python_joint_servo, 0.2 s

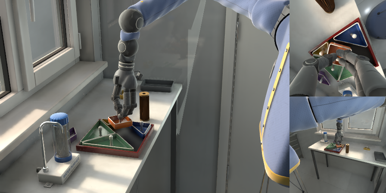R joints 111 54 -119 120 -66 1 13, 680 -301 90, 11 9 -99, -77 64 -2, 0, tips 0 -13 176, 15 4 175, -15 14 178. Torso joints 610. Base. Camera 282 1115 746, 20 -91 -37, -98 -20 -2
arm.servo_j([1.937, 0.943, -2.084, 2.089, -1.154, 0.019, 0.232])
arm.gripper.move(0.000)
arm.move_thumb(0.000, -0.013, 0.176)
arm.move_index(0.015, 0.004, 0.175)
arm.move_middle(-0.015, 0.014, 0.178)
torso.move(0.610)
base.move(0.000, 0.000, 0.000)

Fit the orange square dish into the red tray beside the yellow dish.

arm.servo_j([1.934, 0.937, -2.085, 2.071, -1.157, 0.047, 0.188])
arm.move_thumb(0.000, -0.007, 0.174)
arm.move_index(0.015, 0.005, 0.175)
arm.move_middle(-0.015, 0.003, 0.174)
